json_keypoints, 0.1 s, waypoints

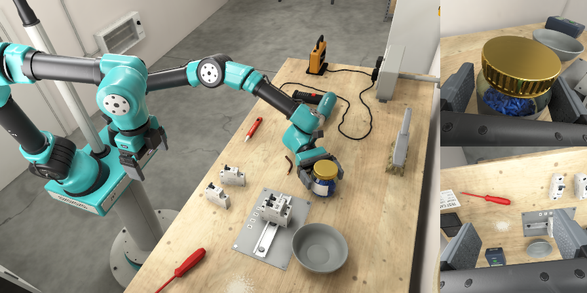R 538 -262 1210, 0 0 -100, 0 100 0, 94. L 906 29 954, 65 -76 -7, -76 -65 0, 94. Camera 987 -657 1735, -39 63 -68, 90 41 -13
{"right": {"points": [537.5, -262.5, 1330.2, 537.6, -319.5, 1210.2, 537.5, -205.5, 1210.2]}, "left": {"points": [828.6, 120.2, 961.8, 862.6, -8.0, 953.4, 949.5, 65.8, 953.6]}}

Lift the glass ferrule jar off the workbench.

{"left": {"points": [828.1, 120.8, 961.9, 877.7, 5.9, 953.5, 933.4, 53.3, 953.6]}}
